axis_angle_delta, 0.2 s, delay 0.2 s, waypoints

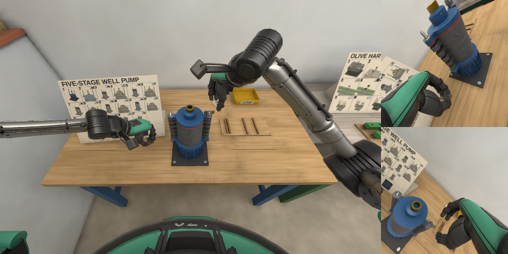R 452 -82 308, 0 0 -100, 98 19 0, 36, tips 15 21 124, 24 73 126, 6 73 125, -10 40 66, -21 39 60. L 411 171 134, -2 0 -100, -81 58 1, 8, tips 16 -35 124, 24 -58 125, 6 -59 125, -10 -43 56, -22 -42 51. Base. Head 0 49. Camera 99 2 620, 62 0 -78, 0 -100 0

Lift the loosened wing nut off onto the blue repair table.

right position: 0.4 1.1 -0.1; rotation: -0.05 -0.06 -1.00 2.6; gripper: 3.6; thumb: 0.0 -0.1 0.0; index: 0.0 0.0 0.0; middle: 0.0 0.0 0.0; ring: 0.0 0.0 0.0; little: -0.1 -0.1 0.1
left position: 0.1 0.1 -8.4; rotation: -0.04 -0.02 -1.00 19.2; gripper: 0.0; thumb: 0.2 -1.6 -0.5; index: -0.2 0.8 -0.3; middle: -0.1 0.8 -0.4; ring: 0.0 0.0 0.0; little: 0.0 0.0 0.0
base: 0.0 0.0 0.0
